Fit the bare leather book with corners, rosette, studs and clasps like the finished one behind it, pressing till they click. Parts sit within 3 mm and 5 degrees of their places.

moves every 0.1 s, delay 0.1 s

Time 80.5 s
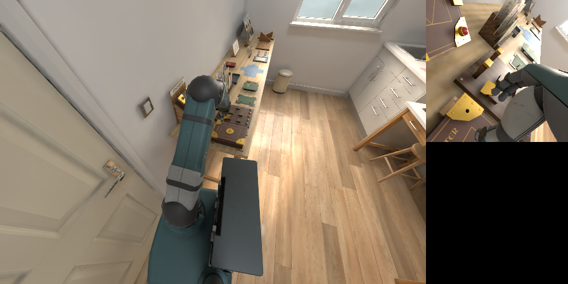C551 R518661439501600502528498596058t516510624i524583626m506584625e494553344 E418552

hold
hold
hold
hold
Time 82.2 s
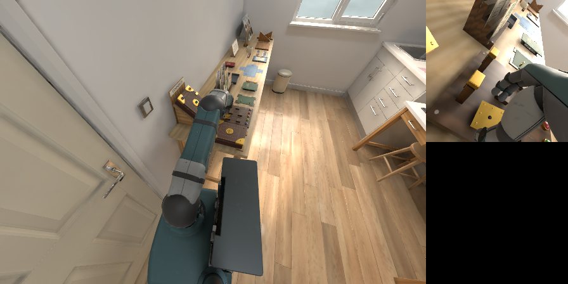C551 R523673463492600502539501592059t515510624i524584626m506584625e498578359 E418552

R497516501500501501500
R497519501
R499515500500500500500
R500508499
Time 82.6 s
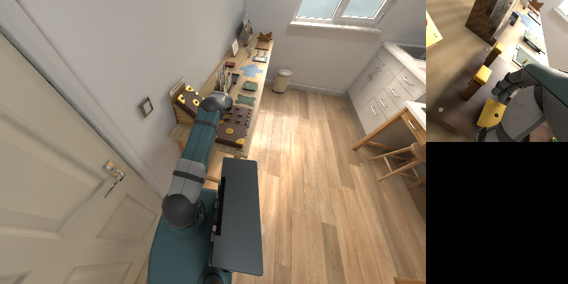C551 R523677463491600502539501592059t515510624i524584626m506584625e498582360 E418552

R500503500
hold
hold
R500499500m500501500
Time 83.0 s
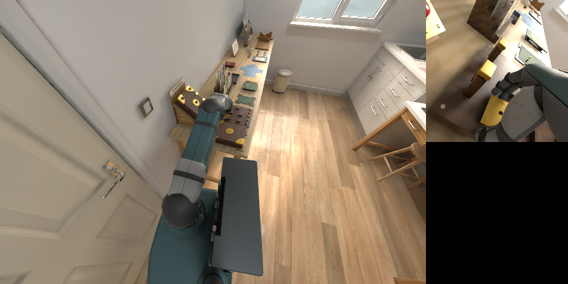C551 R523680463491600502539501592059t515510624i524584626m506584625e499583361 E418552

Rt500505500i500496500m500495500
hold
Rt500505500i500495500m500495500
Rt500504500i500495500m500495500
Rt499504500i500495500m500495500
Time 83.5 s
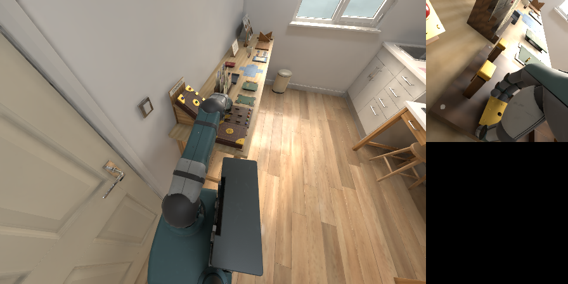C551 R523680463491600502539501592051t516514624i524580626m506579626e499583361 E418552

Rt499501500i500499500m500499500
Rt500505499i499499499m500498499
Rt501510499i499498500m500497499
Ri499496500m500495499
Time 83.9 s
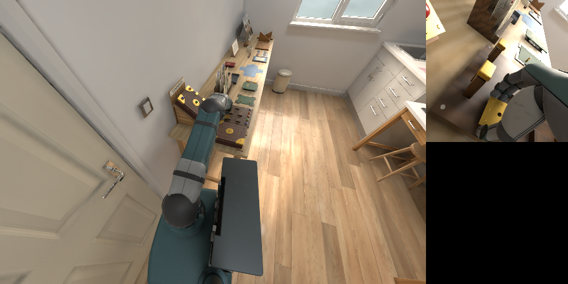C551 R523680463491600502539501592048t515515624i524578625m506578626e499583361 E418552

Rt500511499i500494500m500493499
hold
Ri500494499
hold
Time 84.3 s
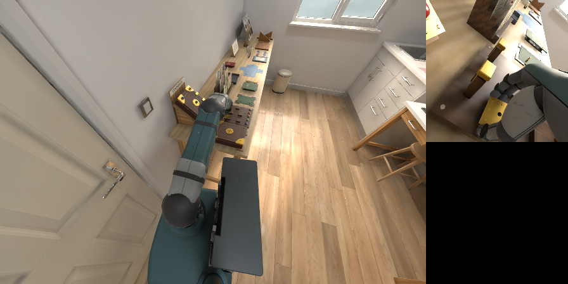C551 R523680463491600502539501592046t515516624i524577626m507578626e499583361 E418552

R500499500
R500497500
R500493500
R500490499
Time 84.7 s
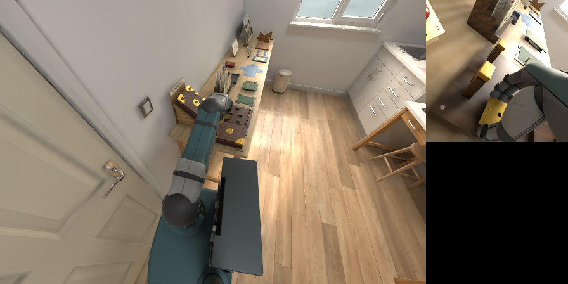C551 R523679463491600502539501592046t515516624i524576625m507577626e499583361 E418552

R500486499
R503476497
R506466493500501500500
R503470477
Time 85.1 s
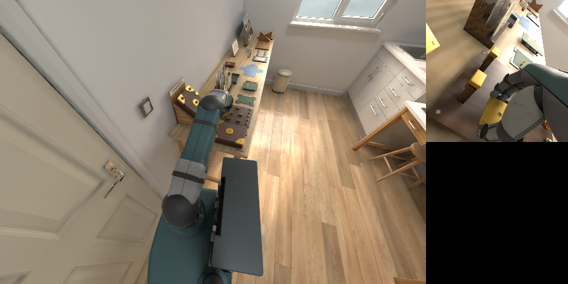C551 R523672462491600502539501592046t515516624i524576625m507577626e498578359 E418552

R497480462500501500500
R492489452500501500500
R491493450
R490496449499501500500
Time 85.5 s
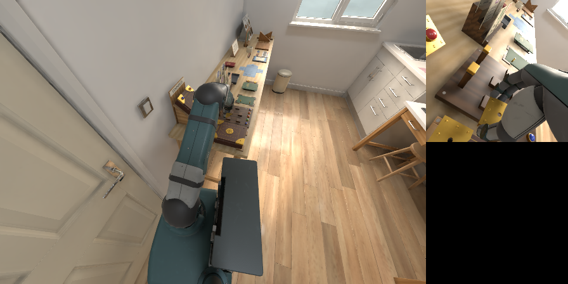C551 R522664447492600504541500591046t515516624i524576625m507577626e497562350 E418552

R491497453t501512498
R494498469
R498499488
hold
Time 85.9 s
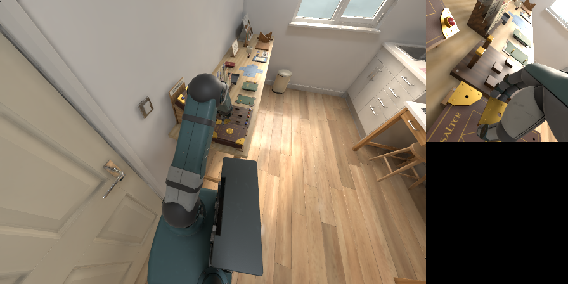C551 R519662432492600503541500591046t515516624i524576625m507577626e495550341 E418552

hold
hold
hold
R500500500 B496500505
